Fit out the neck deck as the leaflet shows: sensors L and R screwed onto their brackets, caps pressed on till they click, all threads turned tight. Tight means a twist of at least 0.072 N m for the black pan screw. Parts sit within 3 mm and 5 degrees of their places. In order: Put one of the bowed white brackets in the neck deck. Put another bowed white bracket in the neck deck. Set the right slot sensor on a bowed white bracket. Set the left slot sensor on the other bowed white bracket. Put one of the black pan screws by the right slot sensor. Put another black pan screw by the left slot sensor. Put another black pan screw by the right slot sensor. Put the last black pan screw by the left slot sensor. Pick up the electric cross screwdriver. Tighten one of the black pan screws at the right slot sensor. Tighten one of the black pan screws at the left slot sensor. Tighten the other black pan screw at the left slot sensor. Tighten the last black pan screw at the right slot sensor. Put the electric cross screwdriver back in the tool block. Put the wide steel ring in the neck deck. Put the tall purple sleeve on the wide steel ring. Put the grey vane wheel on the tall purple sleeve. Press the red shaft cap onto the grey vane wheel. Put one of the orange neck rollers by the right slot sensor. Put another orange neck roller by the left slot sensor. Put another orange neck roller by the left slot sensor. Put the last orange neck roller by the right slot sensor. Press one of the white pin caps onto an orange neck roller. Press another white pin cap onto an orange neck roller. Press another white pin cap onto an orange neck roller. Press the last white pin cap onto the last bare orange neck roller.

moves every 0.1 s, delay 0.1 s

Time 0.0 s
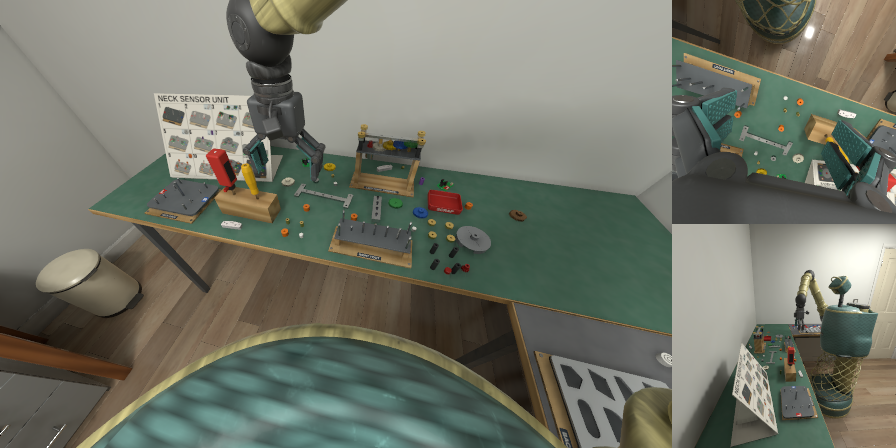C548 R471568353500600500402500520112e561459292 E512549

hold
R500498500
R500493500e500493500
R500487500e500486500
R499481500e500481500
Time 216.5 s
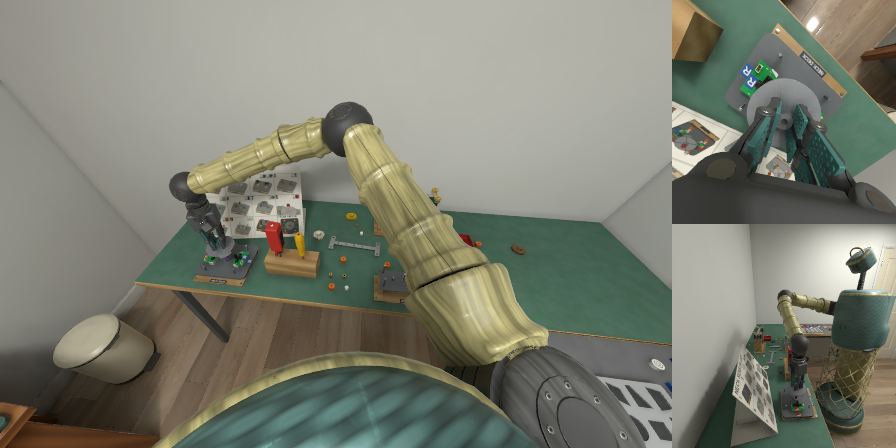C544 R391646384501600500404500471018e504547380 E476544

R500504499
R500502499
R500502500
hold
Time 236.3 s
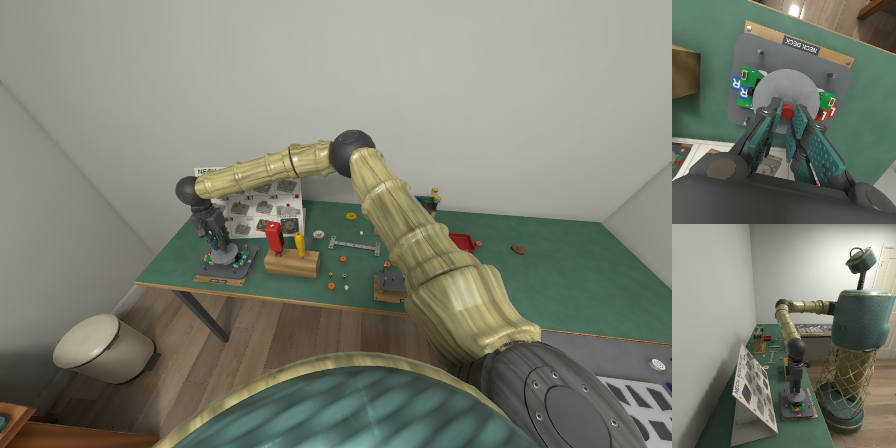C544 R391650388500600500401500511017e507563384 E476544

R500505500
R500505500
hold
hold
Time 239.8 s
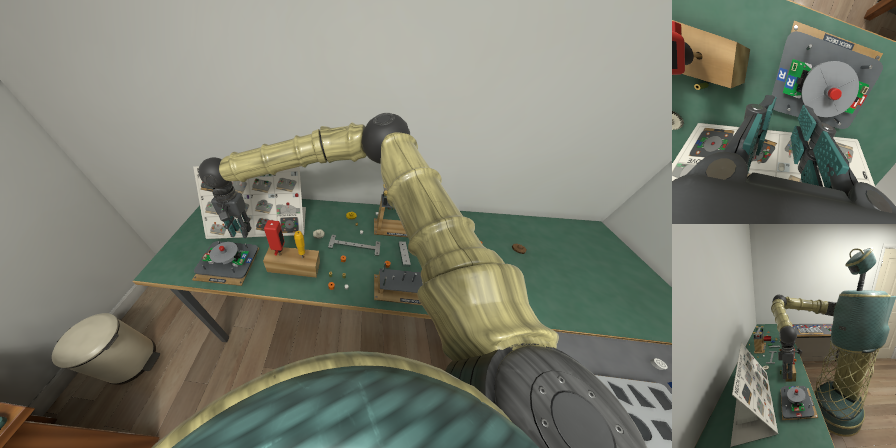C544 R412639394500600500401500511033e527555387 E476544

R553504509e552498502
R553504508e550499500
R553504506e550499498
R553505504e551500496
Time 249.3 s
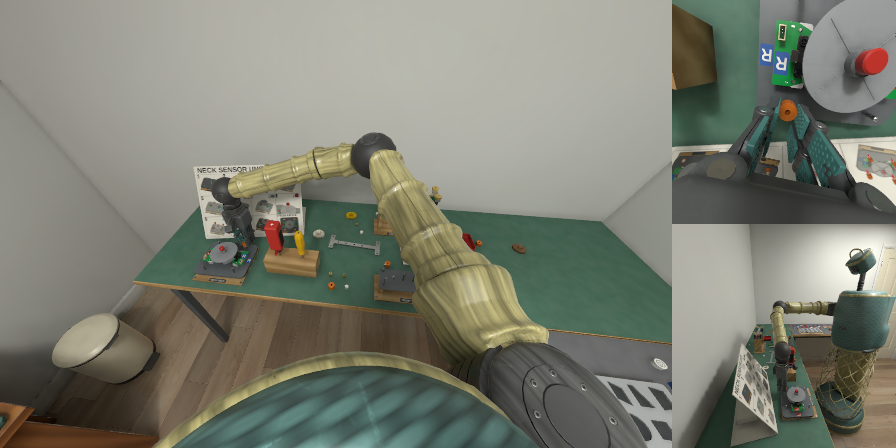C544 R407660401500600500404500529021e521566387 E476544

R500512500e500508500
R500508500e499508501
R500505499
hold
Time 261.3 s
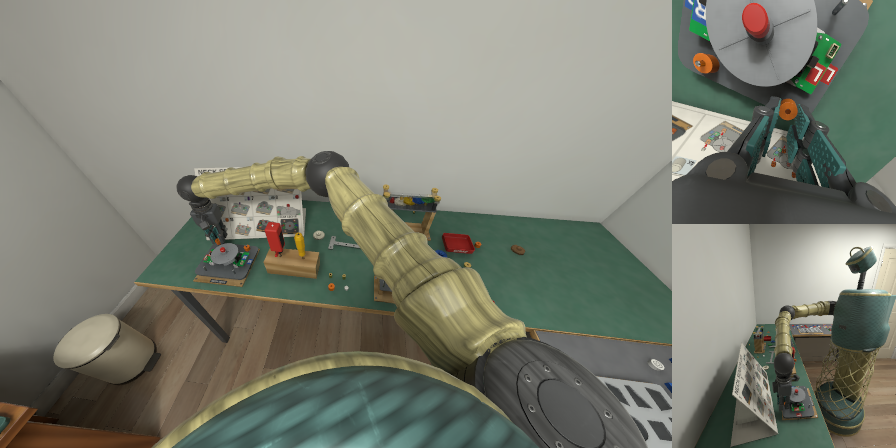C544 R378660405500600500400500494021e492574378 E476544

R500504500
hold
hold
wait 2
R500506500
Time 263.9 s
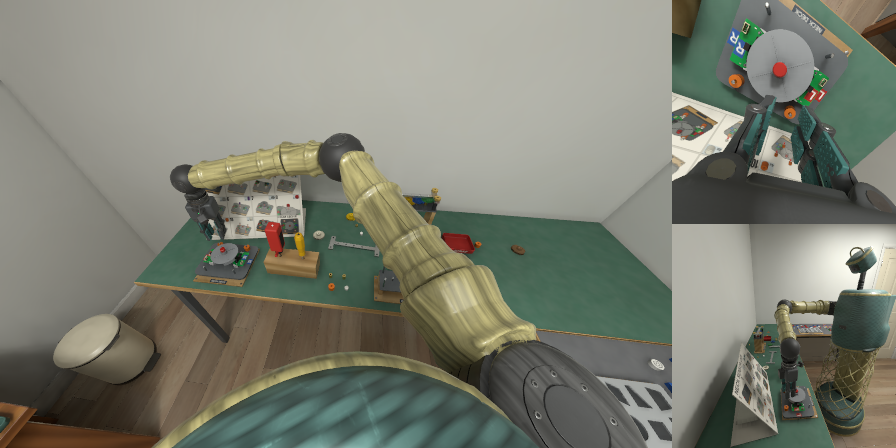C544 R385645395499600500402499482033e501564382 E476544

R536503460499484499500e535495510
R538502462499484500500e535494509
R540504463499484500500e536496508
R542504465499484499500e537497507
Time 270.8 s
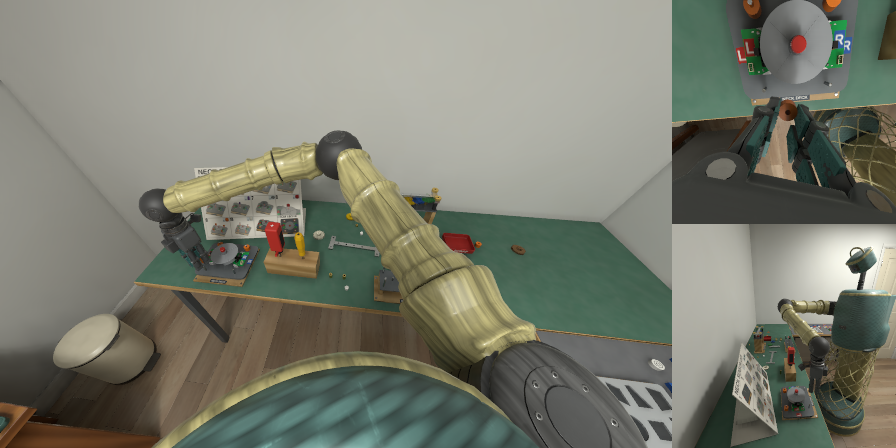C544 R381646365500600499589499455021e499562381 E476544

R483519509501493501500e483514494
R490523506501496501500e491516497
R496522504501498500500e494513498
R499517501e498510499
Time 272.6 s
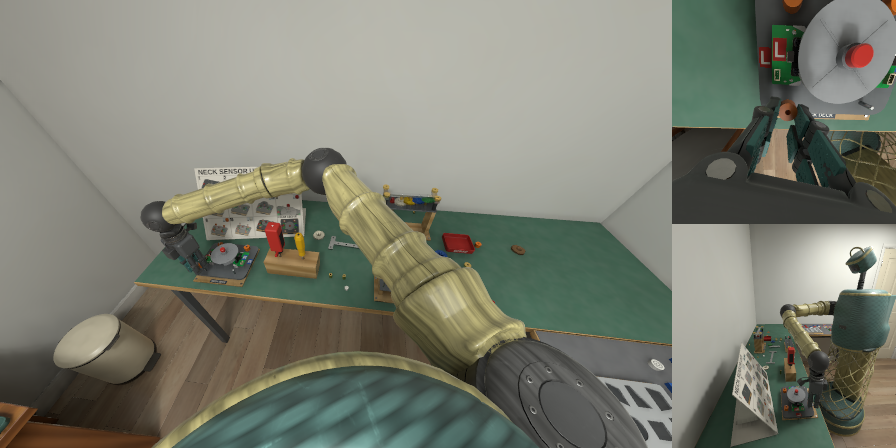C544 R374658368500600500593500463021e490571377 E476544

hold
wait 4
R500501500
R500502500
R500503499
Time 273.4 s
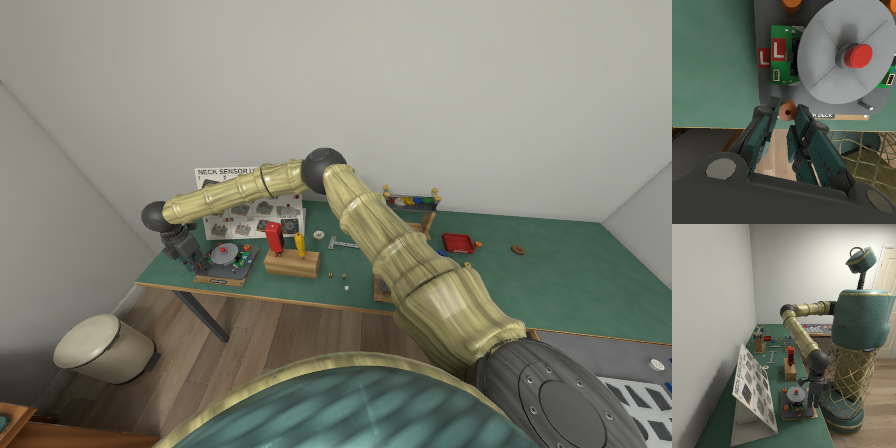C544 R374659369500600500593500463021e490571377 E476544

R500504499
R500504500
R500503500
R500503500
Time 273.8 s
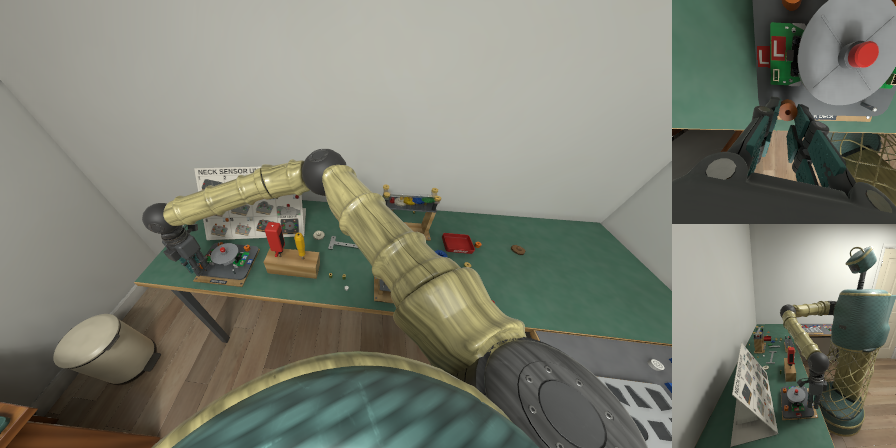C544 R374660368500600500593500463021e490572377 E476544

R500505500
hold
R500501500
hold
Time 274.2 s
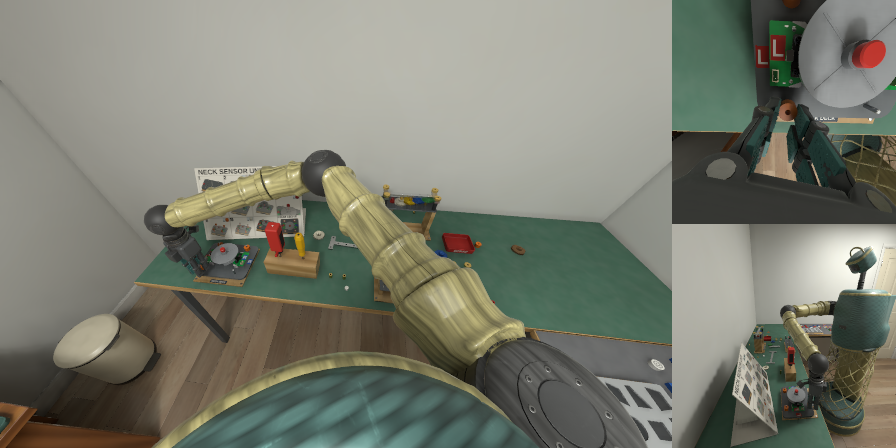C544 R374662368500600500593500463021e490573377 E476544

hold
R500505500
R500511500
R500512500e500509501
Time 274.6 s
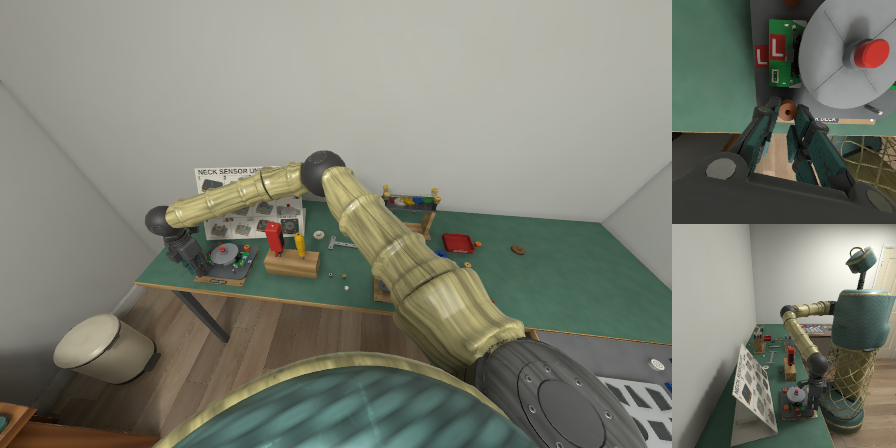C544 R374663369500600500593500463021e490573377 E476544

R500508500
R500504500
hold
hold
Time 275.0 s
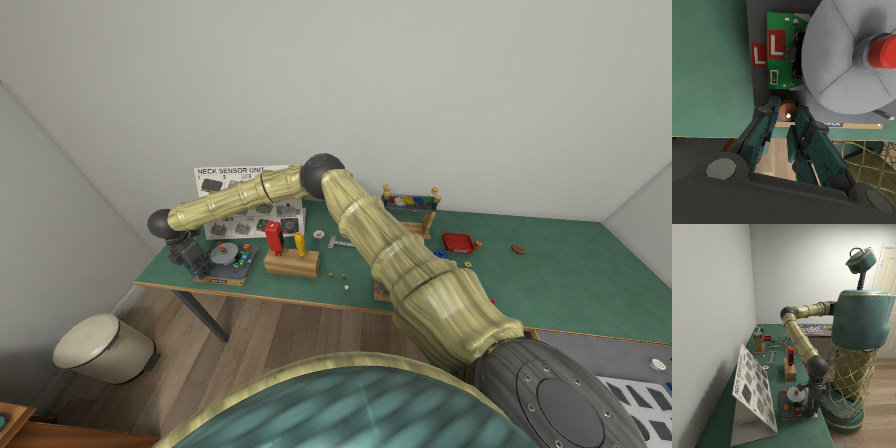C544 R374666368500600500593500463021e489575377 E476544

hold
hold
R500501500500500501512
hold
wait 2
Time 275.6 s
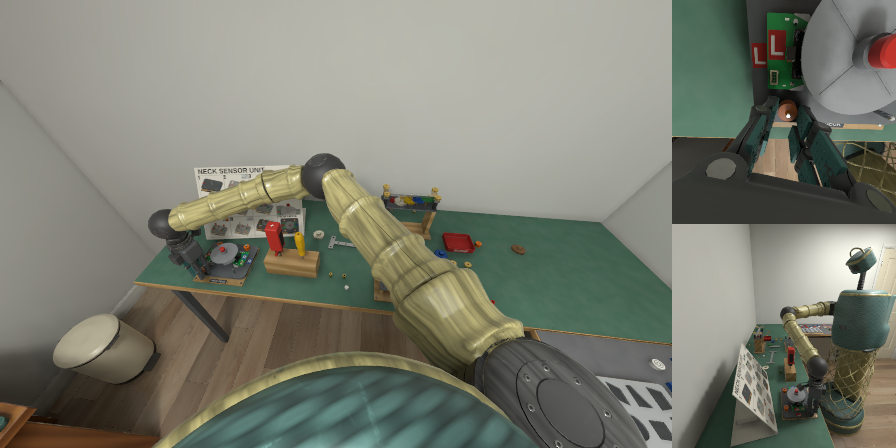C544 R374666369499600500593501463033e490575377 E476544

R500495499
R500487499
R500474500e503488502
R501461500500501500500e504480502
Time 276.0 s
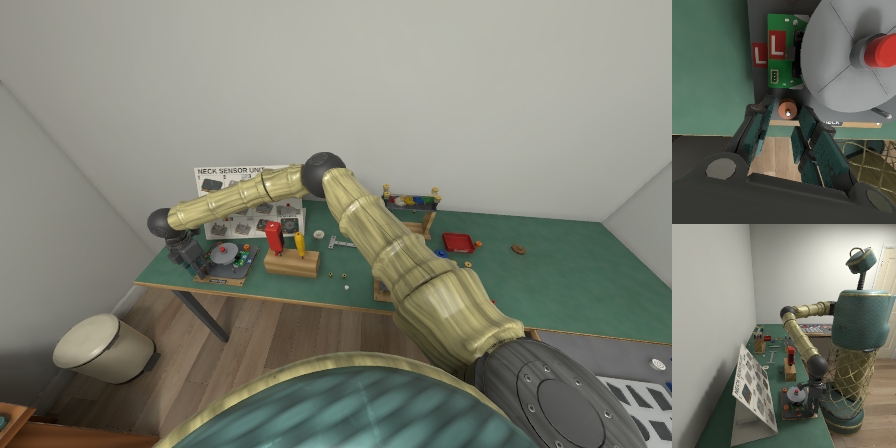C544 R374664368499600500593501463033e490573377 E476544

R509458498500505500500e513476505
R523463493499511499500
R534473491499515500500
R540488489500518500500e536485512
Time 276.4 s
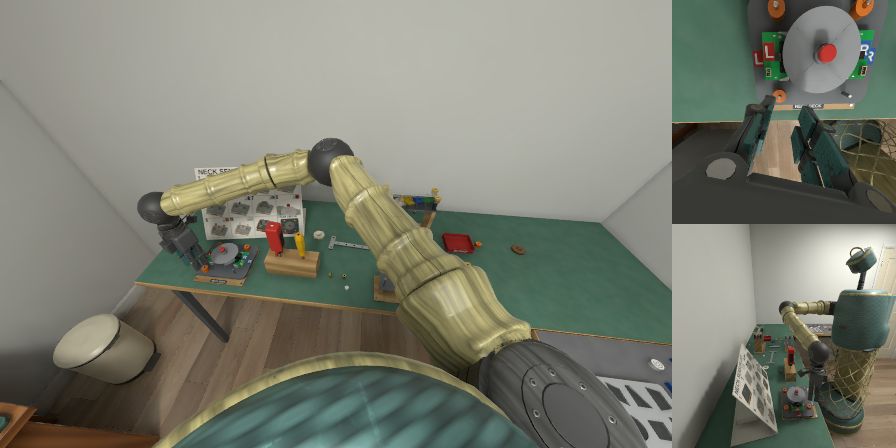C544 R379648367499600500590501456033e496564380 E476544

R541498488500519499500e536492511
R541500489499519499500e533492509
R541500490499519499500e534491508
R542499490499519499500e537493508
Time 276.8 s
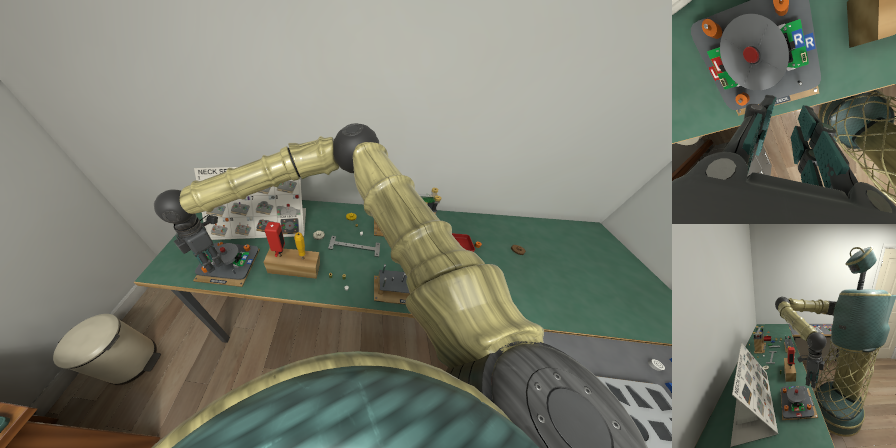C544 R396645363499600500575501434033e511559384 E476544

R543500491500519499500e537495507
R543500492500519499500
R542501492499519499500
R542500492499519500500e537494503
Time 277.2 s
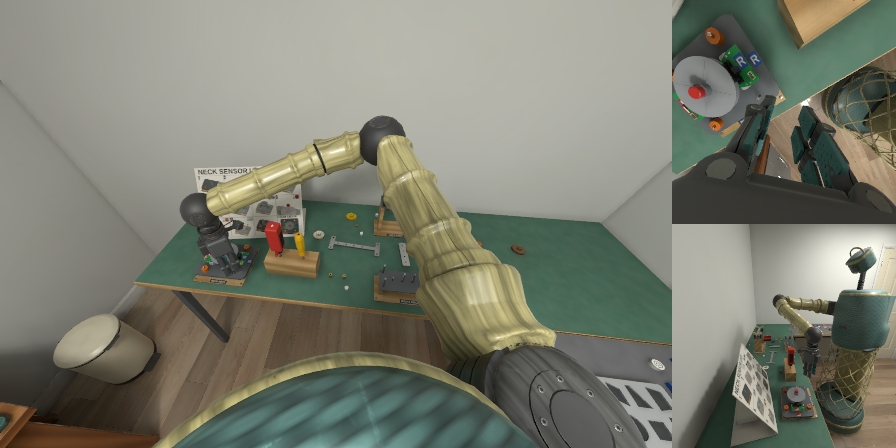C544 R414644359499600501554501416033e526555387 E476544

R542500493500519499500e539496503
R542500494500519499500e537495501
R542500494499519499500e539496500
R542499494499519499500e540498499
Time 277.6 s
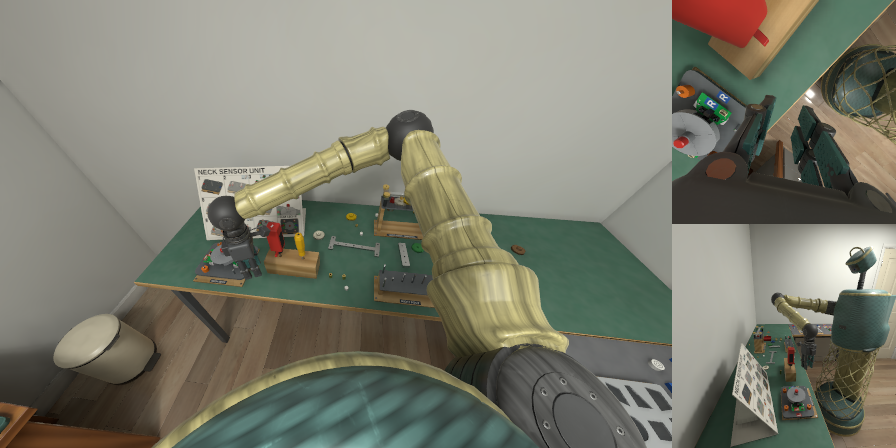C544 R431645356499600501528501404033e543553388 E476544

R543499495500519499500e539497497
R542500496500519499500e540497496
R542500496500519500500e541499494
R542500497500519499500e544500494
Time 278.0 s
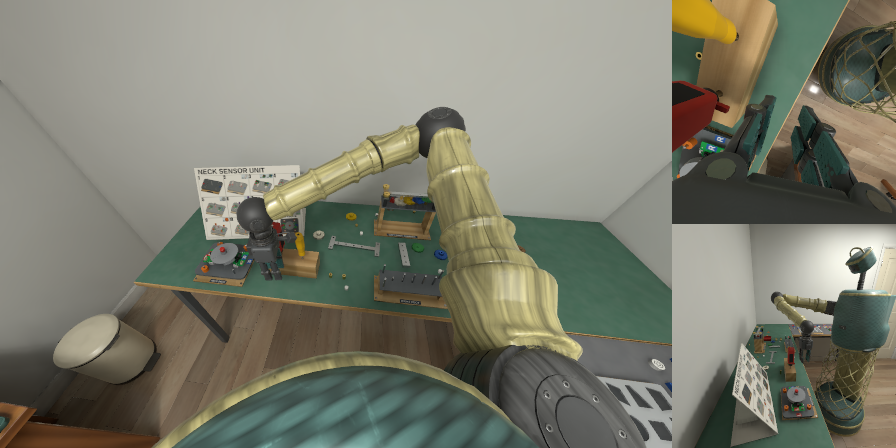C544 R450644354499600500500500400033e560551387 E476544

R542499498500518499500e543501492
R542499498500518499500e545501490
R542499499500519499500e546502488
R542499500499519499500
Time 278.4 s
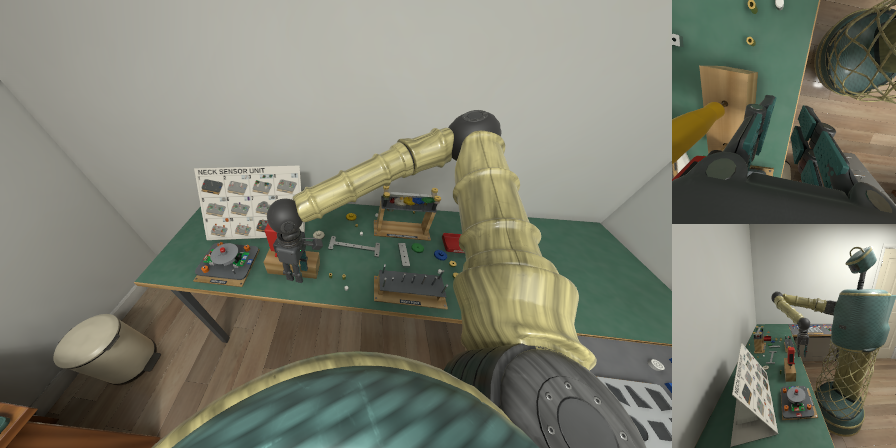C544 R468644353499600501473501404033e579552384 E476544

R542500500499519499500
R542500500500519499500e547505481
R542499501500518499500e548508478
R542499502500518500500e548508475
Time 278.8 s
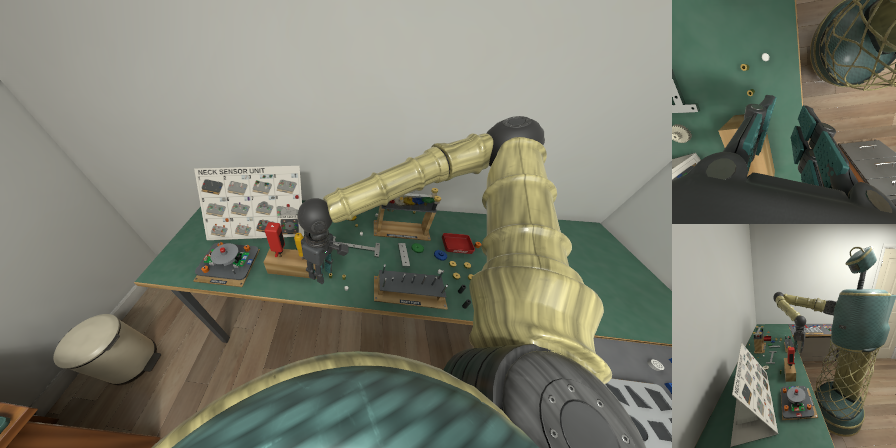C544 R486644354500600500446500416033e600554376 E476544

R542499503500519500500e548508472
R542500503500519499500e548510470
R541500504500519499500e545512468
R541499505500519499500e543512466
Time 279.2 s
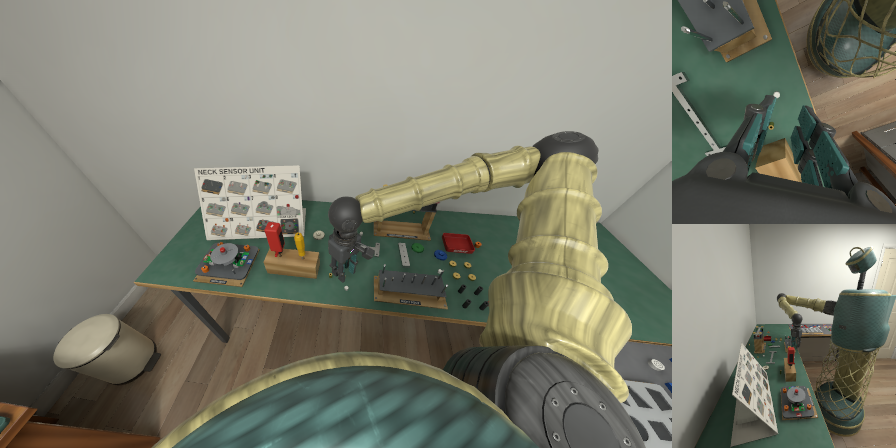C544 R505644355499600500425500434033e621557365 E476544

R541499505500518499500e544514463
R541500505500518499500
R541500506500519499500
R541499507500519499500
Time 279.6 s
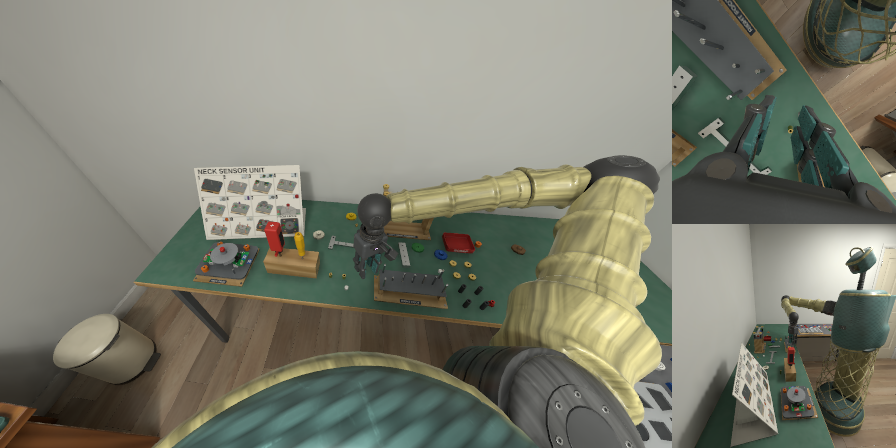C544 R522643358500600500410500457033e641563348 E476544

R541500508500519499500
R541500508500518499500
R541500509500518499500
R540499510501519499500
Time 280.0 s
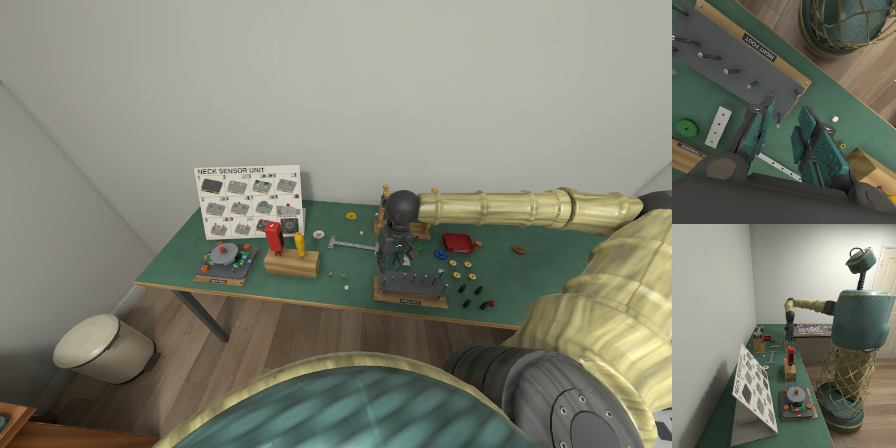C544 R538643361500600500402500481033e656571329 E476544

R540500511501519499500
R540500511500519499500e517515462
R540500511500519499500e515513463
R540500512500518499500
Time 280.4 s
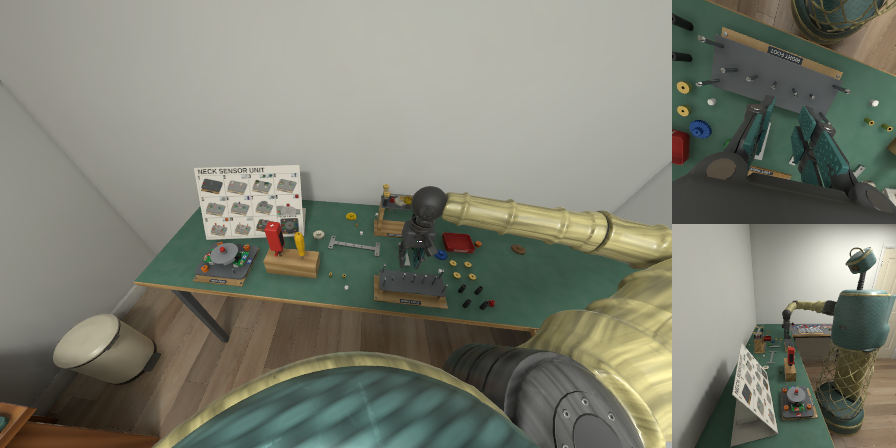C544 R558643366500600500401500512033e665580311 E476544

R539500513500518499500
R539501514500519499500
R539502514501519499500
R539502514501519499500
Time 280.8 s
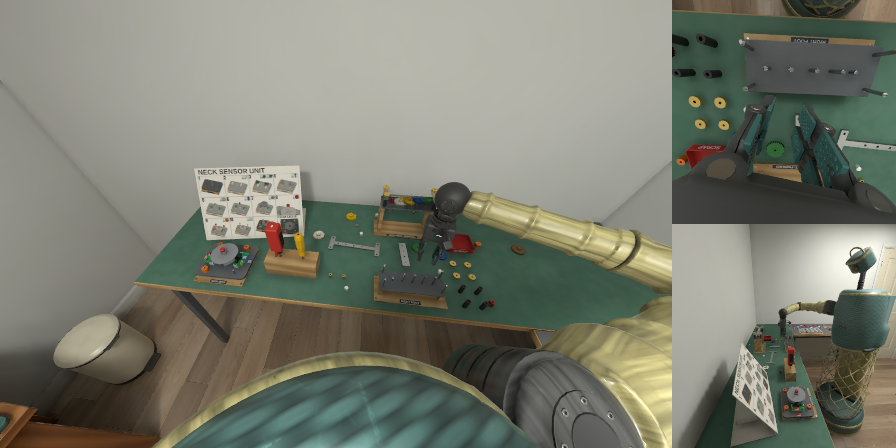C544 R575644372500600499408500539033e670586297 E476544

R539502514500519499500
R538502516500518499500
R538503517500518499500
R538504517500519499500
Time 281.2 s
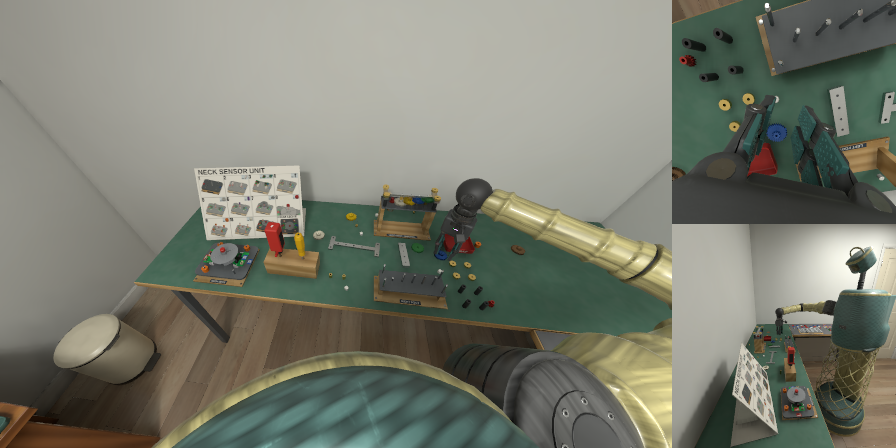C544 R592645378500600500422500563033e672590288 E476544

R538504517501519499500
R537504517501519499500
R537504518500519499500
R537504519500518499500
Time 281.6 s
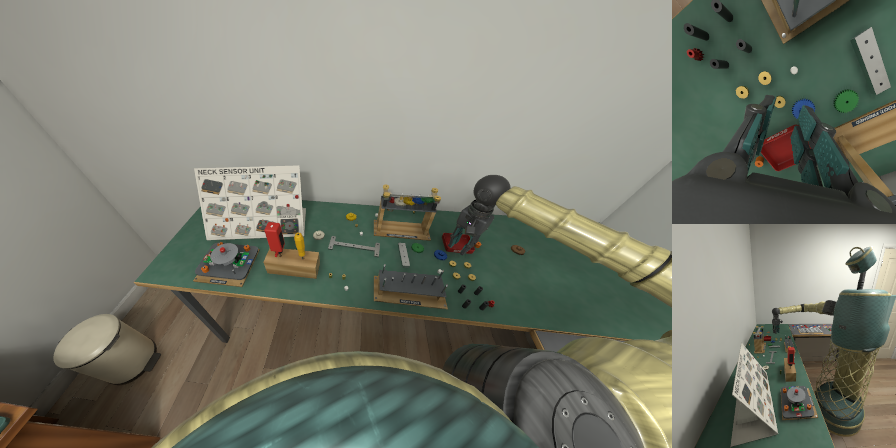C544 R609647386500600500443500582033e672591283 E476544

R536505519501518499500
R536505519501519499500
R536504520501519499500
R535503521500519499500
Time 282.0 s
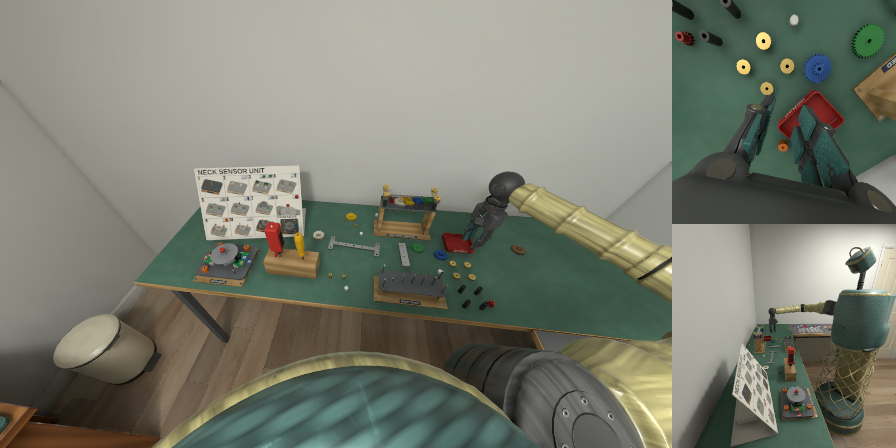C544 R625650394500600499468500595033e672591283 E476544

R533503520500518499500
R531503519501517499500
R527506516501515499500
R521509514501513499500
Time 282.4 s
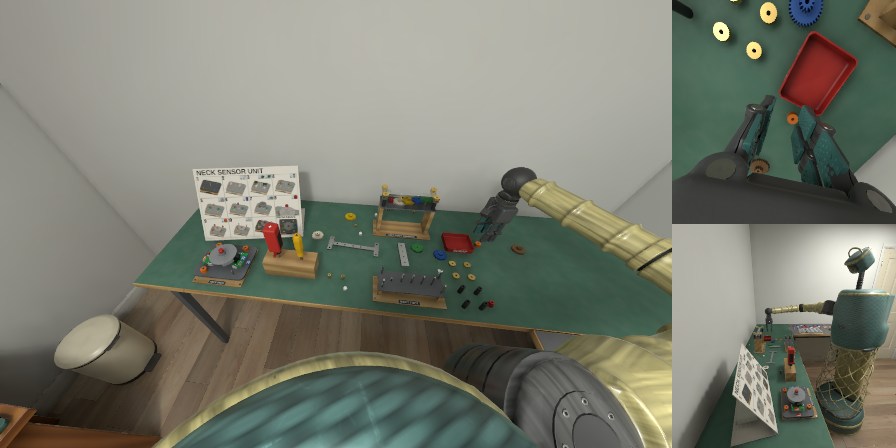C544 R639652402499600499495501600033e669590286 E476544

R514515510501510499500e498499510
R508523506501506499500e498501509
R503524502500503499500
R499517499501502499500
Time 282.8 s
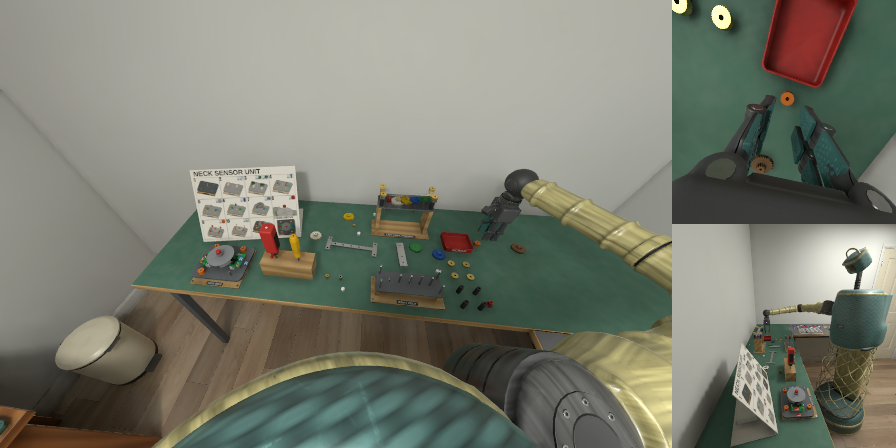C544 R643660406499600499510501599033e665590287 E476544

R495510498
R494504497
hold
R495498498
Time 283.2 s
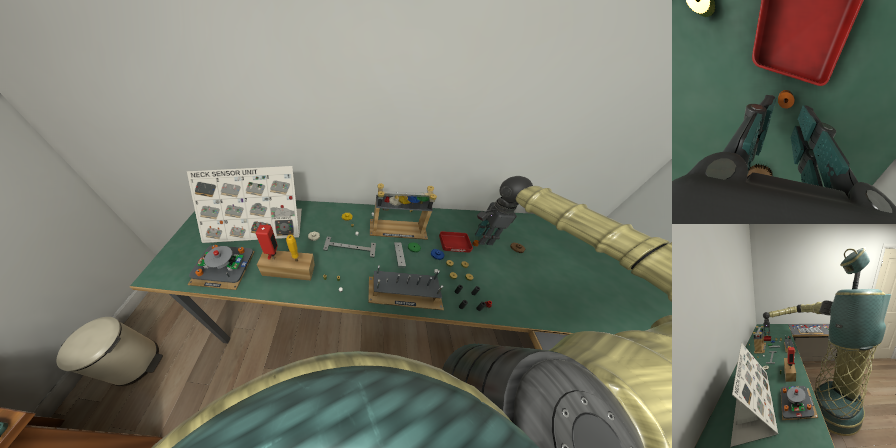C544 R641666405500600500512500599033e662590285 E476544

hold
hold
hold
hold
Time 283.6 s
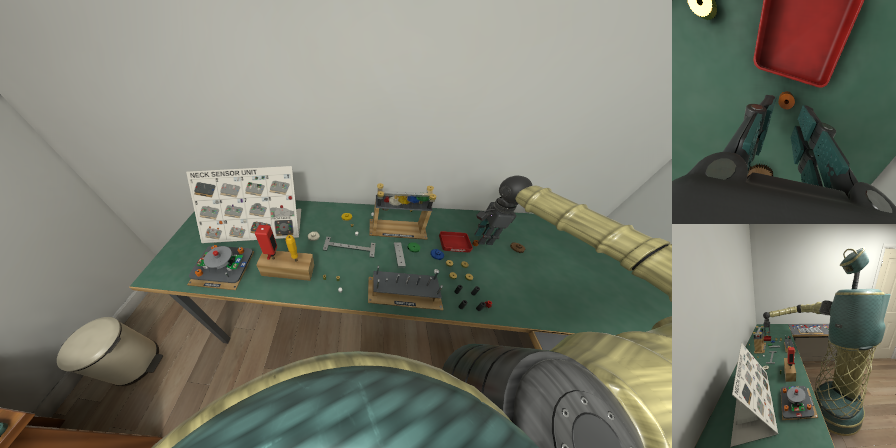C544 R640666405500600501512499599033e661590284 E476544

hold
R496502499
R495503499
hold
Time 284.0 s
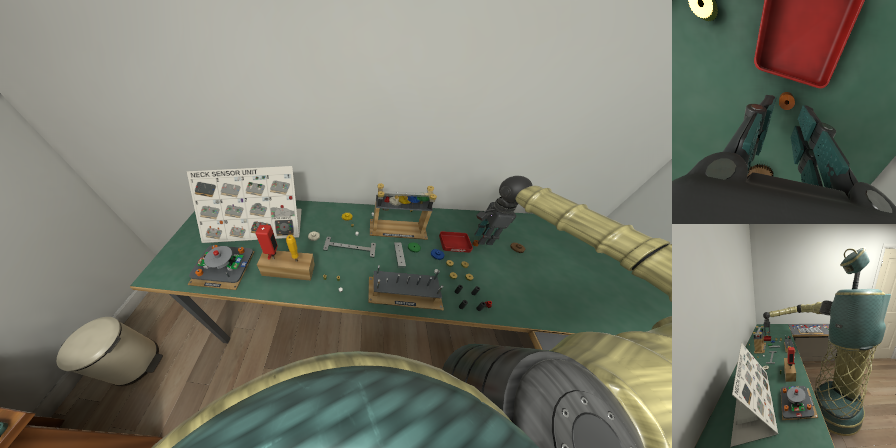C544 R640665405500600501512499599033e662590285 E476544

R498501500
hold
hold
hold
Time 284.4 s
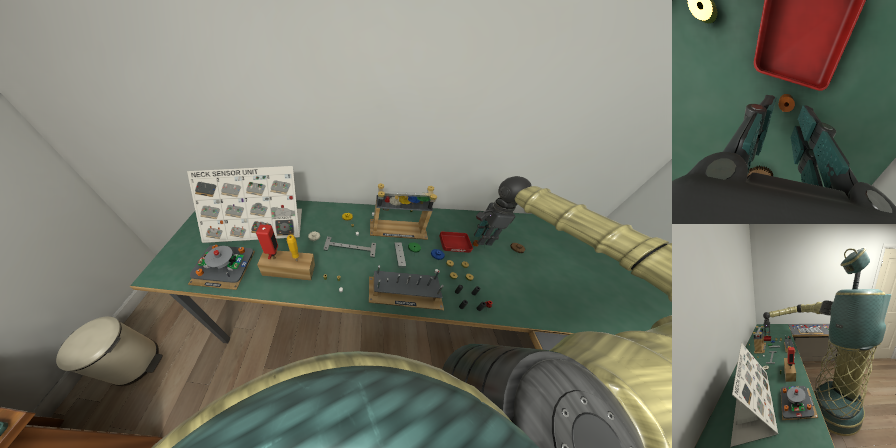C544 R640666405500600500512500599033e663590285 E476544

hold
hold
R498509499
R497516498
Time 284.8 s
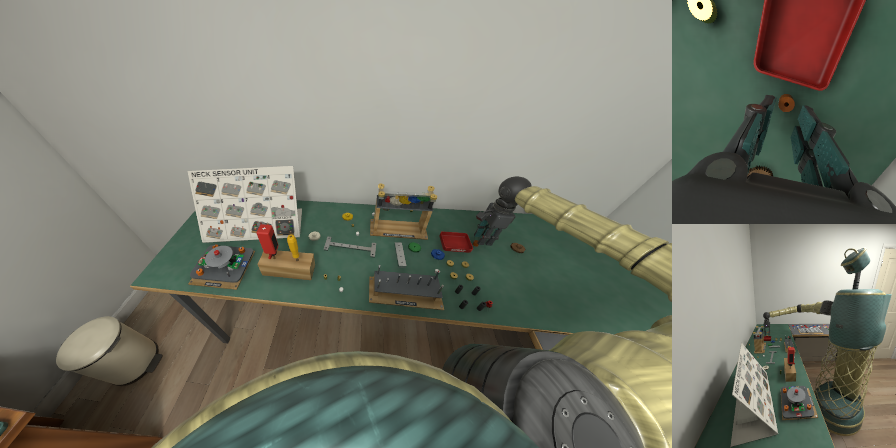C544 R641666405500600500512500599033e663590286 E476544

R498517498499499500500
R498513499
R498507500500500500500
hold
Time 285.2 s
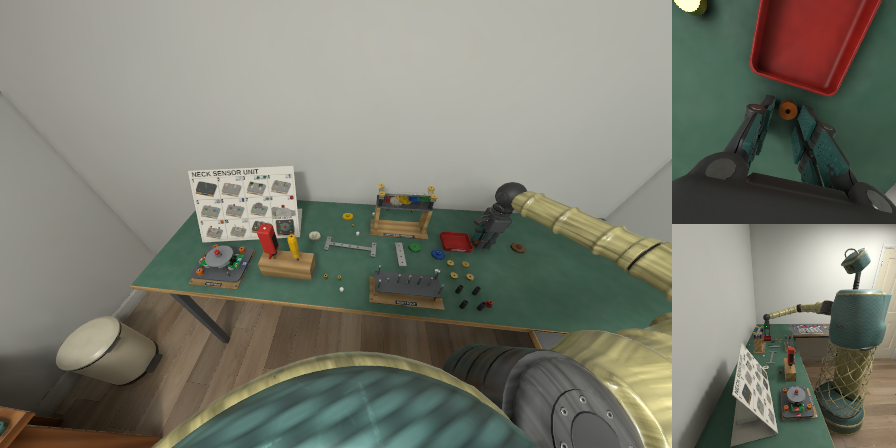C544 R641672405500600500511500599033e663589287 E476544

hold
hold
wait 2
R498500499500500500467
hold
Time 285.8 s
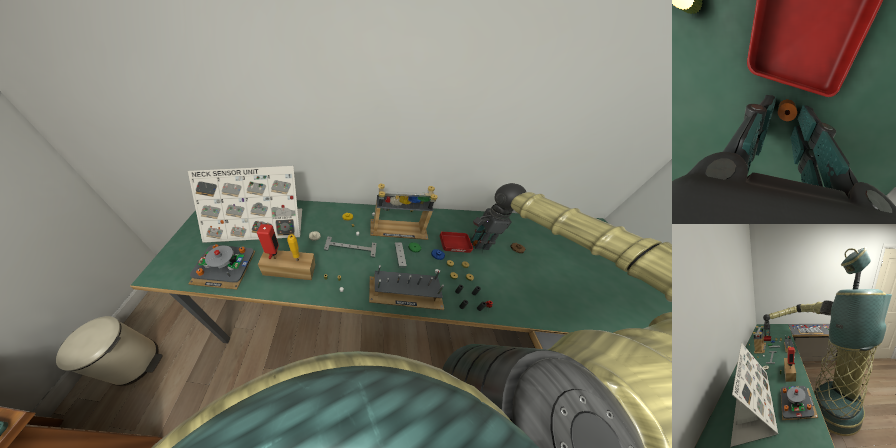C544 R641672405500600500512500599033e663589287 E476544

hold
R498501499
hold
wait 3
R498486499
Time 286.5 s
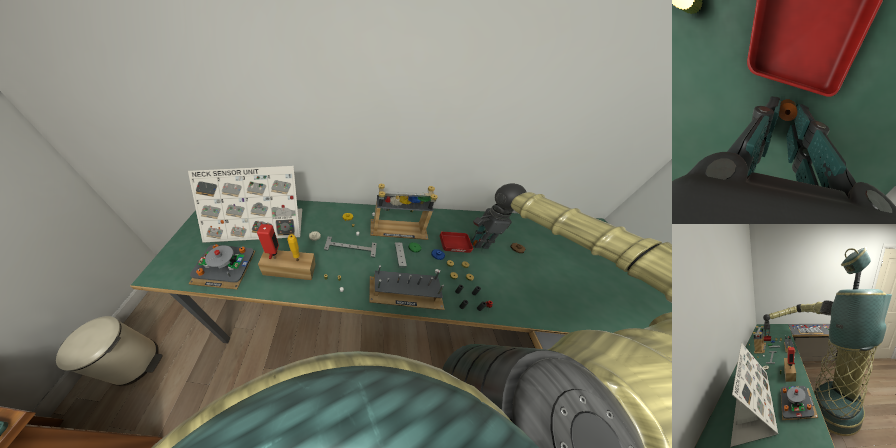C544 R641672405500600500512500599021e663589287 E476544

R497470499499499501500
R492458497499497501500
R485455494499493500500
R476465490500488500500
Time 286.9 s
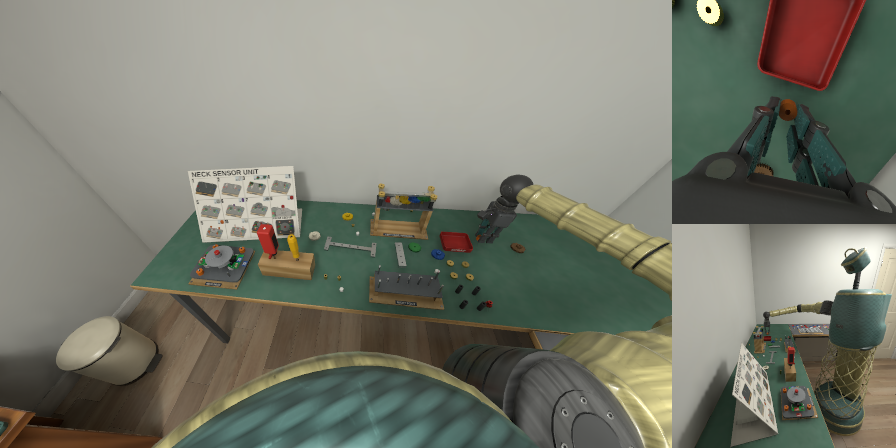C544 R640661405500600500510500599021e663590285 E476544

R469479486499483500500
R466491484499481500500
R465496484499481501500e499504501
R466498484499481501500
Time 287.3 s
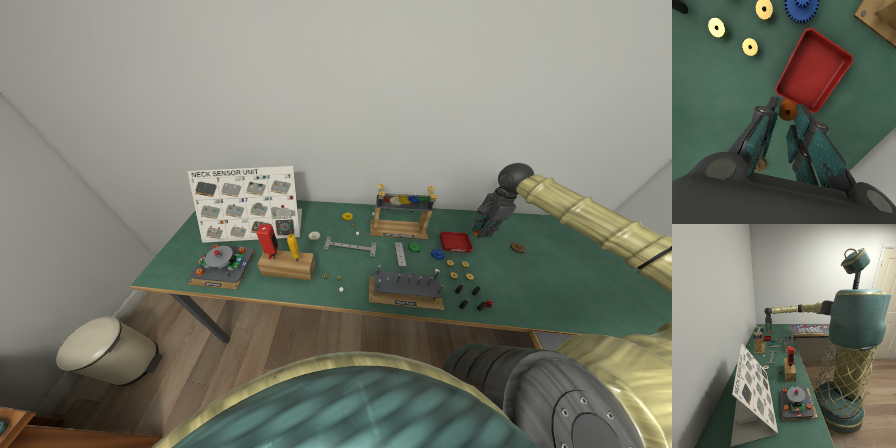C544 R629651399501600500488500599021e664590283 E476544

R467498485499481501500
R467499486499481501500
R467499487500482501500
R467499487500482501500
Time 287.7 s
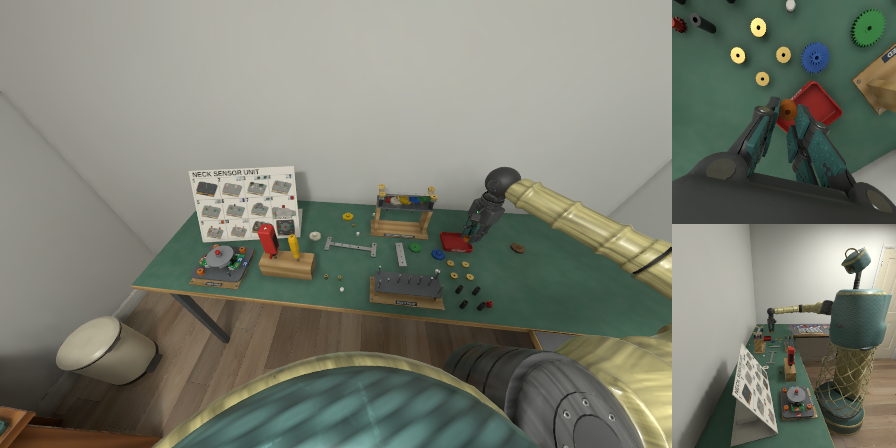C544 R616650393500600500461500592021e665591283 E476544

R468499487499481500500
R468499487499481500500
R468499488500481501500
R468499488500482501500
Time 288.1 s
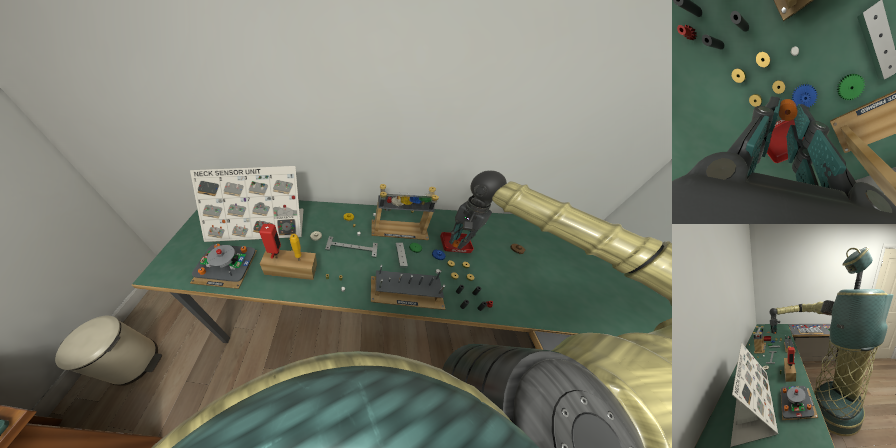C544 R604648388501600500437501578021e667589286 E476544

R469499488499482501500
R469499489499481501500
R469499490500481501500
R470499490500482501500
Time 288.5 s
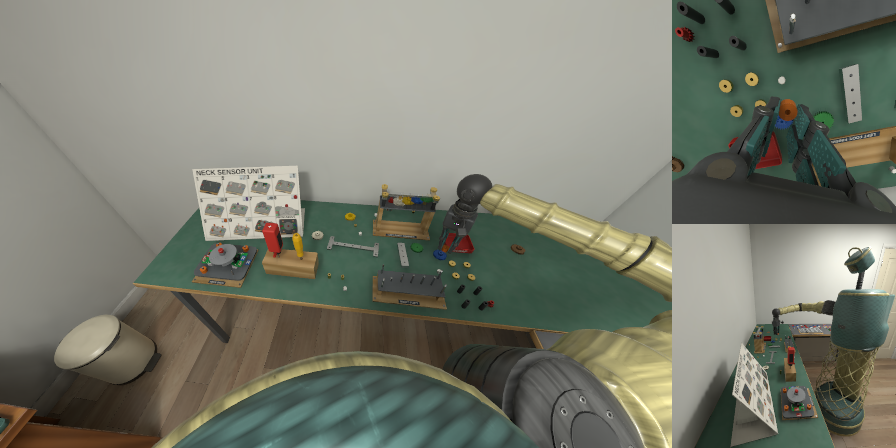C544 R593647384501600500418501557021e669587292 E476544

R470499490499482501500
R470499490499482501500
R469499490500481501500
R466497489500481501500
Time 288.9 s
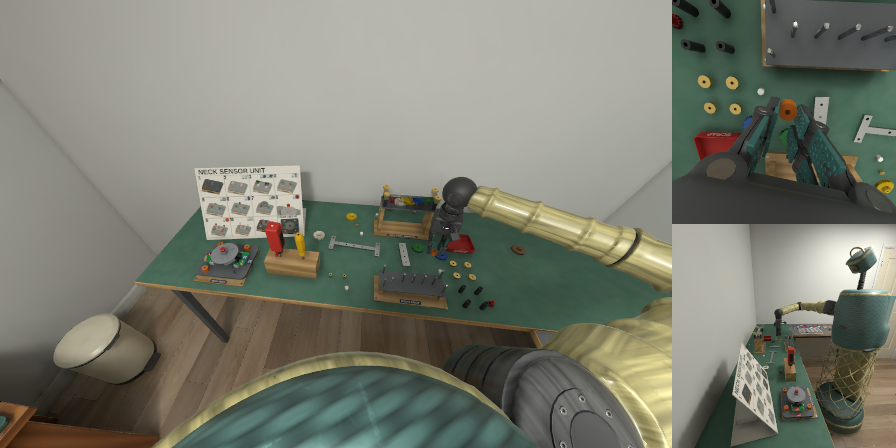C544 R581646380501600500406501533021e669585299 E476544

R464496489500481500500
R464496490500482500500
R464496490500482500500
R465496490500481501500
